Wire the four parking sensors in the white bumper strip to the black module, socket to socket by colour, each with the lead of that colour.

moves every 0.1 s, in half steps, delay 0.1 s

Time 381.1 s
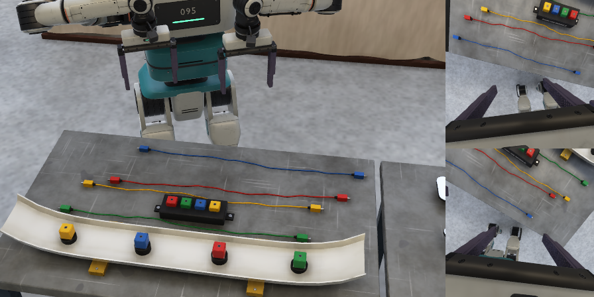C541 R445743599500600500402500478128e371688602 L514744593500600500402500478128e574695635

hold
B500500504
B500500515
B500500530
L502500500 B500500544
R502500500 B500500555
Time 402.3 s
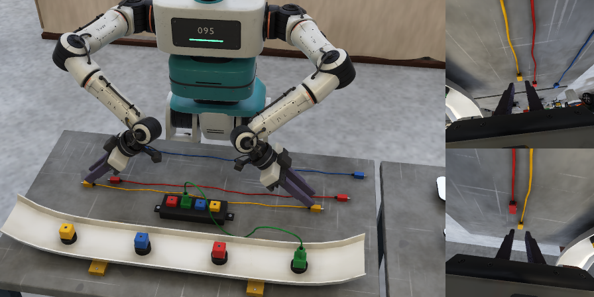C541 R400788550430571512483500401030e396706585 L557788523570571488517500599030e571709563

R498508500 L504508499
R494518499 L510518498
R487530498 L514530499
R486534499 L516534499500498500500
R488528502 L512528500
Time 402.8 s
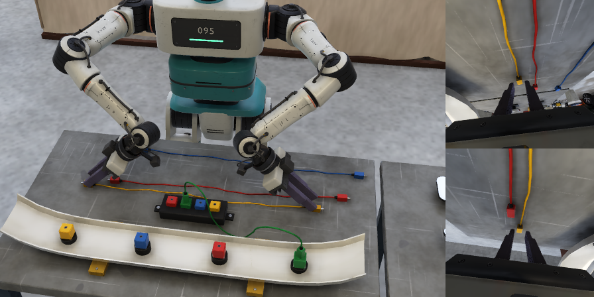C541 R399792550430571512483500401030e395708585 L560792523570571488517500599030e572711564

R492518501 L506518501
hold
hold
R502500500500498500470 L500500500500502500470
hold
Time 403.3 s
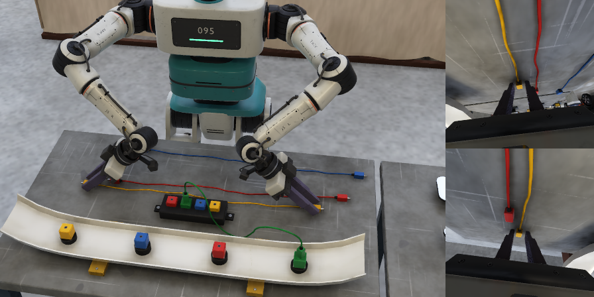C541 R397796550430571512483500401030e395710585 L561796523570571488516500599030e572713564

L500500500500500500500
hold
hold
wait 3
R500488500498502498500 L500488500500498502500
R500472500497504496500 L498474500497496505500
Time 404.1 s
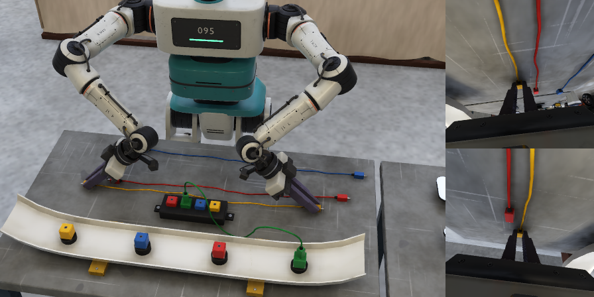C541 R397796550430571511484500401015e395710585 L561796523570571488517500599015e572713564

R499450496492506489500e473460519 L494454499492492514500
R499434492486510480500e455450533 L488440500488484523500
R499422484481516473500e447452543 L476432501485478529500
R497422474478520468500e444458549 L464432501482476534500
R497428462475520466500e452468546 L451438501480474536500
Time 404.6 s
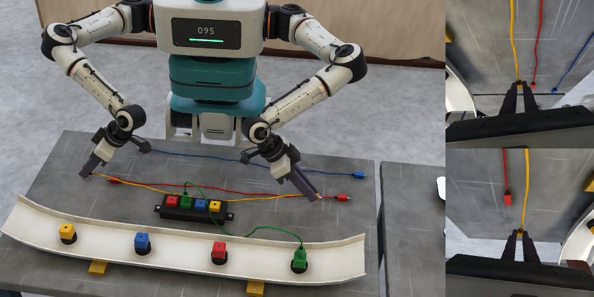C541 R397781548442581508475492403016e386700592 L558782523558580489504511599016e580706567

R497436454475520466500 L439444499481474538500
R498446447475520466500 L429452499481474538500
R499454441475520466500 L422458498481474538500e508482509
R498462435473520466500 L414466498479474539500
R497470431473520466500 L410472499479474539500
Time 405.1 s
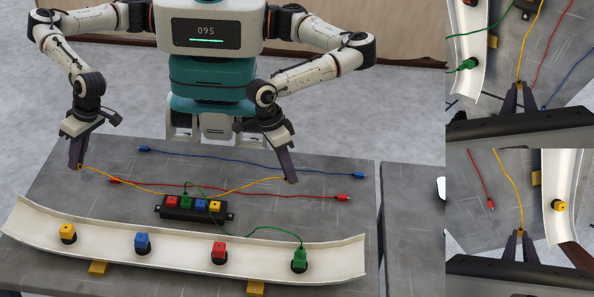C541 R397764535472596495453482414015e375695602 L540768523530594483473525593015e586700571

R497480431473520466500 L410482499481474538500
R497486429473520466500e486514511 L410488497481474538500
R499494429473520466500e487516508 L409494495479474539500
R500502433473518466500 L411500494479474539500
R498510437473520466500 L420510495481474538500e497516494
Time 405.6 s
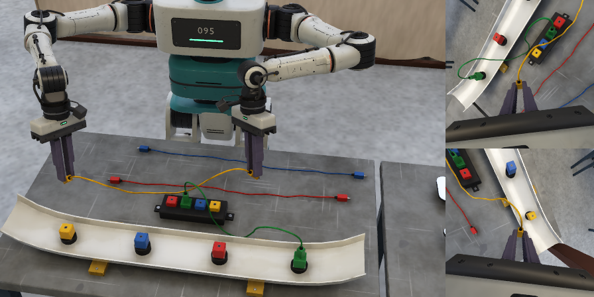C541 R396758515501596473431481430015e372699605 L515763523501595468441527576015e585700571

R499516441473520466500 L426516494479474539500e501522496
R498522447473520466500 L436526494479474539500e503534495
R500530455473520466500 L446532494481476538500e501540496
R498536468476518468500 L460538491480476536500
R500536478478516472500 L472542491482478534500
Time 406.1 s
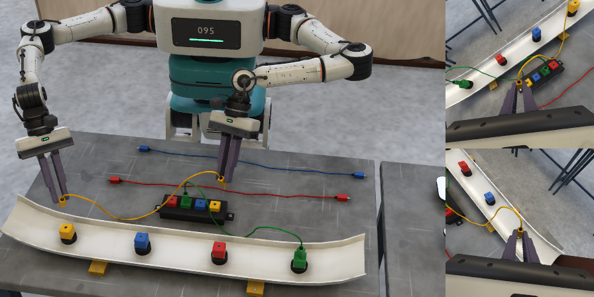C541 R395764500523582448414491449015e366709609 L496768521478582448417513555015e584708569

R499532486484510481500 L483538495487484527500
R500528492492506489500 L491532498491490516500
R502520498497502494500 L498524498495494507500
R500512500 L498514498
R500506500500500500500 L500506500
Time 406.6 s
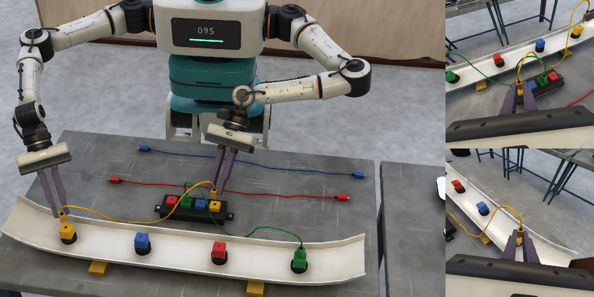C541 R395772496530571436410500457015e363718613 L491778520470571436409500542015e585720569

hold
hold
L500500500
hold
hold
R502506500484500493500 L500506498493500503500
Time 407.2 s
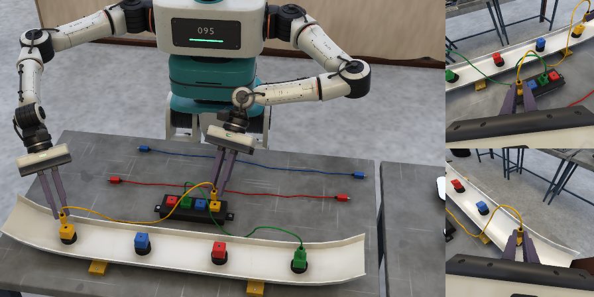C541 R395773496530571436410500457015e363718613 L491779520471571436409500542015e585720569

R502512500471500485500 L500510498489500506500
R498512502477500488500 L500508500491500506500
R498506500 L500508500
R500506500 L502508498500500500500
R500506500 L502508500
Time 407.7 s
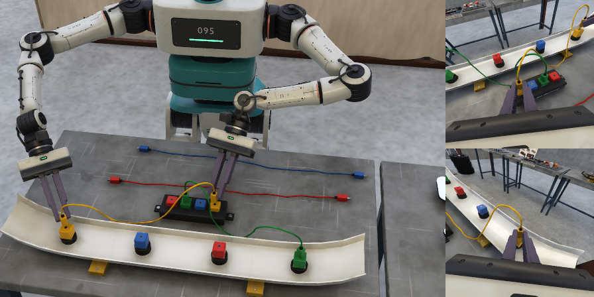C541 R395775496535558427410500457015e360724619 L491781520468566432409499542015e586724570

R500510500 L500508500
R500512500 L500510500
R500518502 L500514500
R500526502504500501500 L500520500504500499500e498500498
R500534502509500502500 L500526500506500497500e493496495
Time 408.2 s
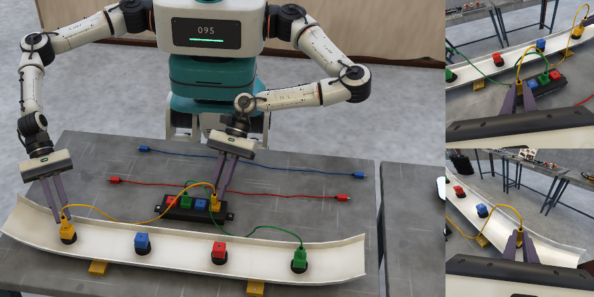C541 R395776496535557426409500458015e360725619 L491782520468565431409500542015e586725570

R501544504511500504500 L500532500507500497500e491502496
R501548504511500504500 L500536500e491510498
R501554504513498504500 L500538500509500496500
R501554504513498504500 L500538500
hold
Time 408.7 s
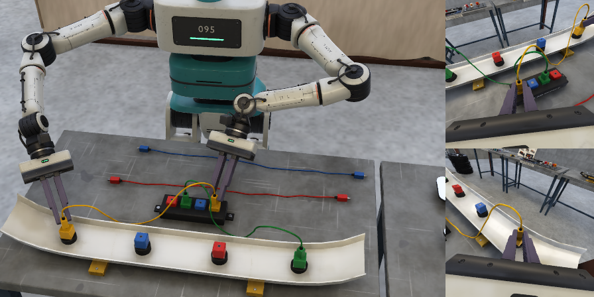C541 R395778496534558426409499458015e361725618 L491783520468565431409500542015e586725570

hold
hold
R501534504509498502500 L500522500
R501524504507498503500 L500516500506500499500
R500512502504498501500e500490498 L500508500502500500500
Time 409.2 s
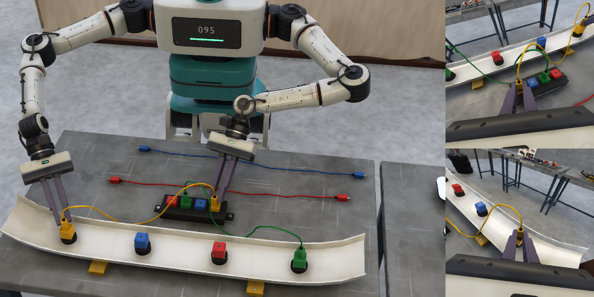C541 R395778496534558426409500458015e361725618 L491784520469566432409500542015e586725570

R500504502502498500500 L500502500500500500500
R500498502 L500498500
R500496502500500500500 L500494500
hold
hold
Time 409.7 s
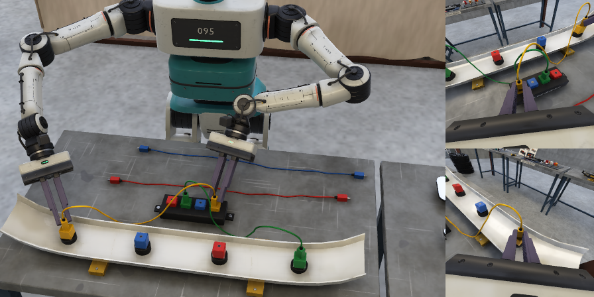C541 R395778496535558427410500457015e360724619 L491784520469567432409499542015e586725570

R500498502500500500510 L500498500498500500510
R500502502 L500500500
hold
hold
hold
hold
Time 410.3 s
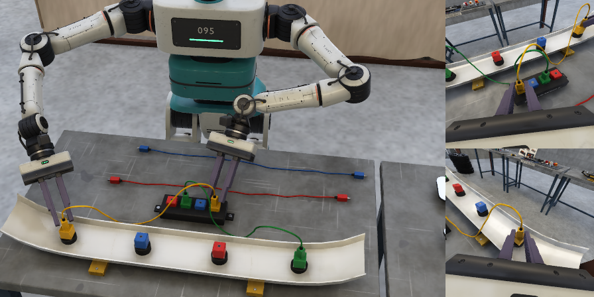C541 R395778496535558426409500457024e360724619 L491784520468566432409500542025e586725570

hold
L500502500
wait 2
R497494505 L503494506
R492486514 L507484515
R487472527502498502500 L513470526502502498500
R487462537505496507505 L519462535504506491505
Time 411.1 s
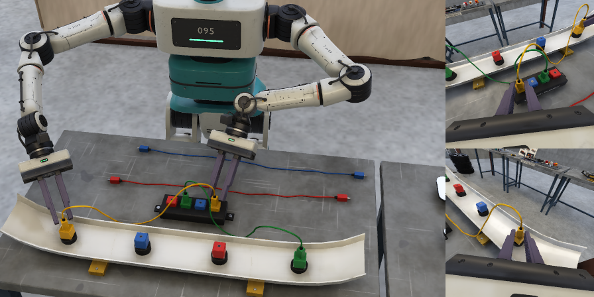C541 R394777498534558426409500458025e360723620 L492782521468566432409500542025e587724571

R489462541511492516500 L525462534509512482500
R496470542519488525500 L532468529515516473500
R505480540524484532500 L541478521520520466500
R516488540527482536500 L552482515522522463500e510442510
R525490544527480538500 L561484511522524463500
